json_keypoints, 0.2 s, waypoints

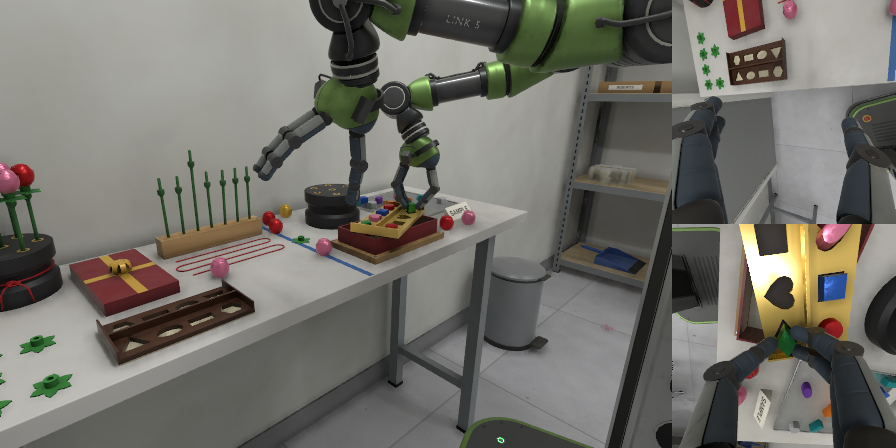R 404 -77 79, 7 2 -100, 100 6 7, 13, tips 0 -15 145, 12 15 147, -12 15 146. L 390 351 211, 38 23 -90, -41 -83 -38, 126, tips 0 75 145, 12 -74 147, -12 -74 147. Base. Camera 63 819 334, 50 -81 -31, -85 -52 -1
{"right": {"points": [395.7, -80.4, 198.3, 387.4, -78.4, 77.4, 420.7, -76.6, 79.8], "thumb": [0.0, -15.4, 145.3], "index": [11.5, 15.1, 146.8], "middle": [-11.5, 15.1, 145.9]}, "left": {"points": [344.1, 324.3, 318.2, 359.9, 291.1, 182.6, 420.1, 411.8, 238.8], "thumb": [0.0, 75.2, 145.4], "index": [11.5, -74.1, 146.5], "middle": [-11.5, -74.1, 146.5]}, "base": [0.0, 0.0, 0.000]}

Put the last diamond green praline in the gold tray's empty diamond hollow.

{"right": {"points": [399.4, -78.3, 194.9, 393.8, -77.7, 74.5, 414.7, -76.4, 75.4], "thumb": [0.0, -11.1, 143.9], "index": [11.5, 9.6, 144.9], "middle": [-11.5, 11.6, 144.6]}, "left": {"points": [343.6, 324.8, 317.7, 360.1, 291.5, 182.2, 420.8, 411.8, 238.8]}, "base": [0.0, 0.6, 0.000]}
